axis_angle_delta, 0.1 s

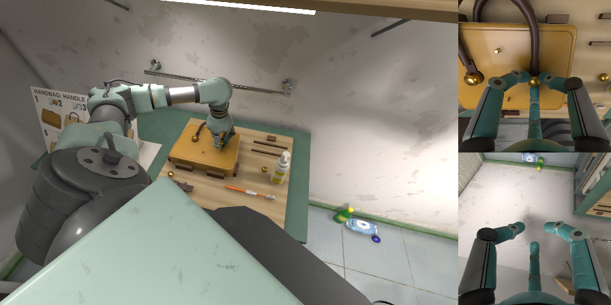R 479 -299 424, 60 13 -79, -4 99 13, 38, tips 0 -27 147, 23 13 146, -23 13 146. L 431 414 92, 0 0 -100, 85 -53 0, 18, tips 0 17 146, 16 -8 146, -15 -8 146. Base. Head 42 53. Camera 80 50 694, 44 40 -80, 67 -74 0

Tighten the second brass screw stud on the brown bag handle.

right position: 0.0 0.0 0.0; gripper: 3.8; thumb: 0.0 0.0 0.0; index: 0.0 0.0 0.0; middle: 0.1 0.1 0.0
left position: 0.0 0.1 0.1; rotation: 0.03 0.02 -1.00 1.0; gripper: 0.3; thumb: 0.0 -0.3 -0.2; index: -0.4 0.1 -0.1; middle: 0.5 0.1 -0.2
base: 0.0 0.0 0.0
head: -0.1 0.0
